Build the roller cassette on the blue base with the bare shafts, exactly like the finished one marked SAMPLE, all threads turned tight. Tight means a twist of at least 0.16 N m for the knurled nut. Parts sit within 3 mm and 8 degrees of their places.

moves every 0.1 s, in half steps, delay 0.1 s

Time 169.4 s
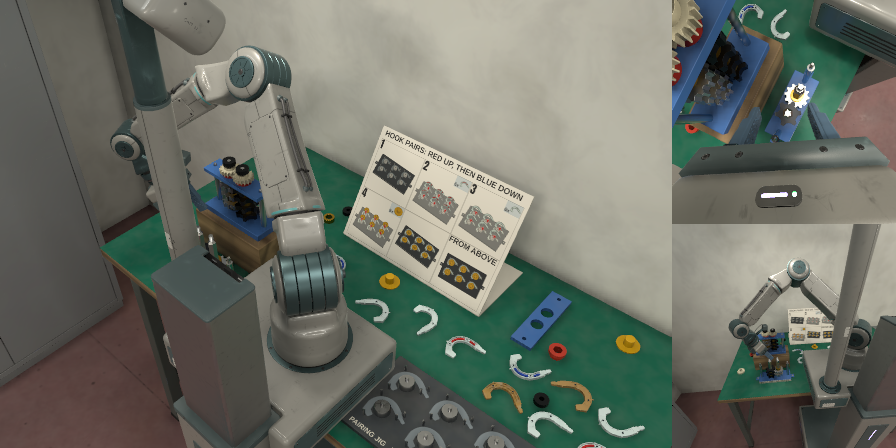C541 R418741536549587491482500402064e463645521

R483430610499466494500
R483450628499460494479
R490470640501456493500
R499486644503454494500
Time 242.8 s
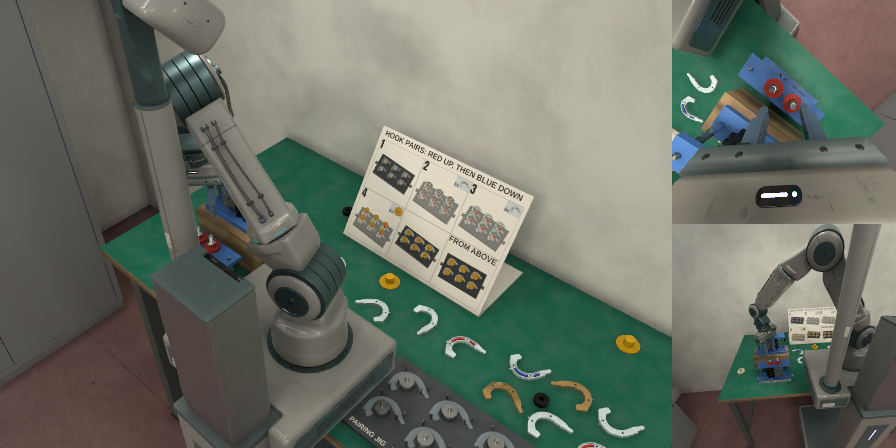C541 R420738535502598479400501496043e440628479

R432506613514504501500
R435536606514504501500e443568554
R439560597514504501500e442578557
R445584587514504501500e447582557
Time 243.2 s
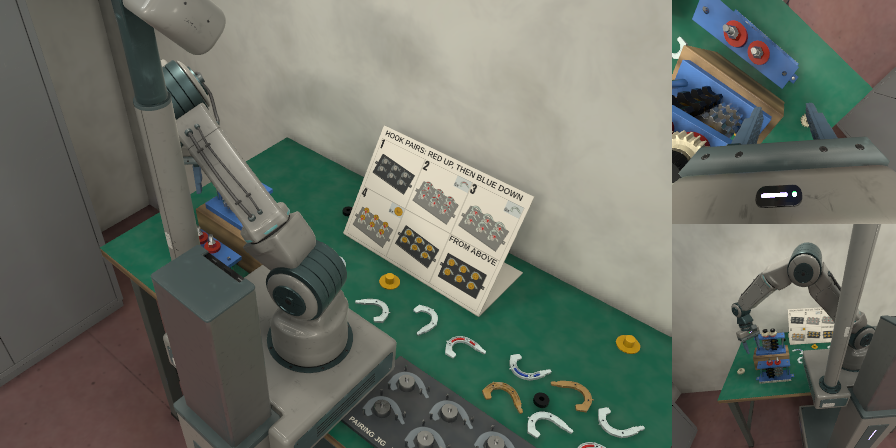C541 R407741557502599488400501499059e431638489

R452596579513504502500e455584559
R457606571511504503500e458590557
R460606565510502501500
R465600558510502501500
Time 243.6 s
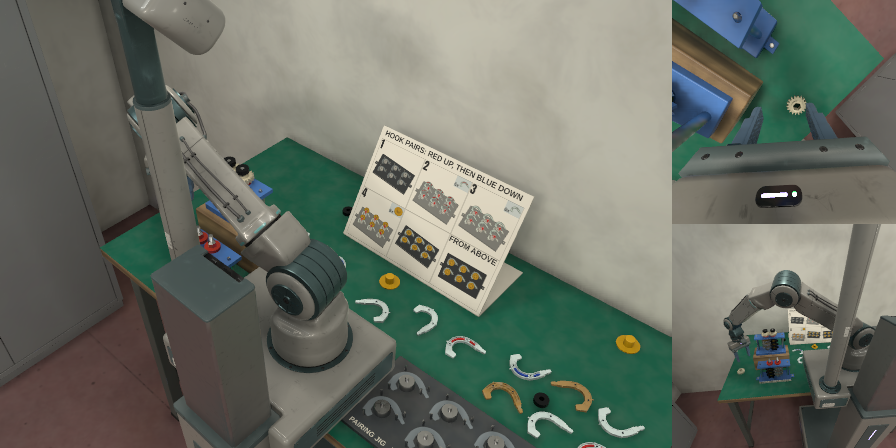C541 R397760572501600495400501501059e421655500

R471588548508502502500
R482568533
R491548516
R497524506503500501500
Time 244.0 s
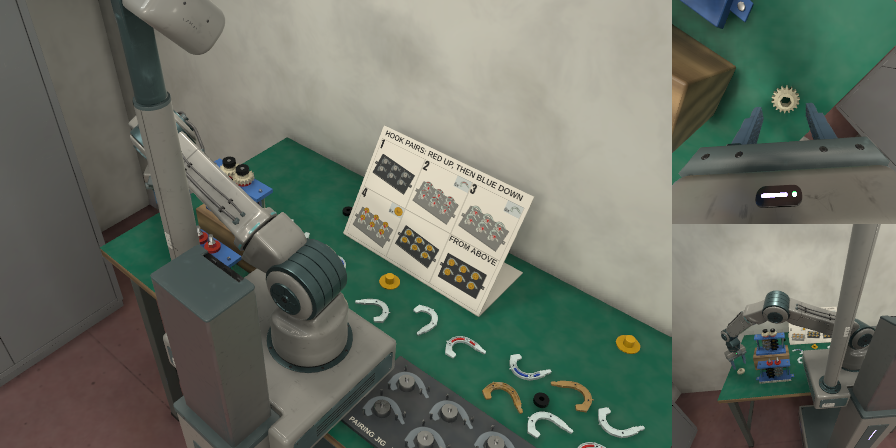C541 R392775581500600499400500502059e417671509

hold
R500500500
hold
hold
R499522498
